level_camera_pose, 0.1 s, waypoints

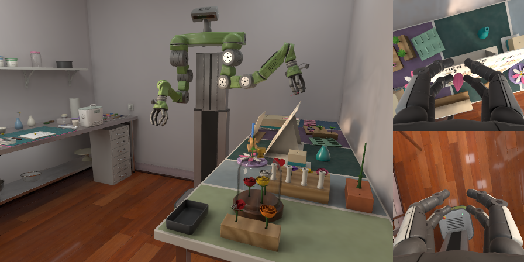R -247 322 1647, -13 93 -35, -85 8 52, 31, tips 18 -24 146, 18 23 147, -18 23 147, -18 -23 147. L 602 102 1527, 28 93 -23, -63 0 -78, 19, tips 18 18 146, 18 -17 146, -18 -17 147, -18 18 146. Base. Camera 437, 0 22 98, 100 -1 0
R438581662487593465415508552031t500500500i500500500m500500500r500500500 L651526632528593477437500422019t500500500i500500500m500500500r500500500 B500500500

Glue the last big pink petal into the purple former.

R438581662487593465415508552032i500501500m500501500r500499500 L650526632528593478437500422019i500500501m500502500r500498500 B514492502
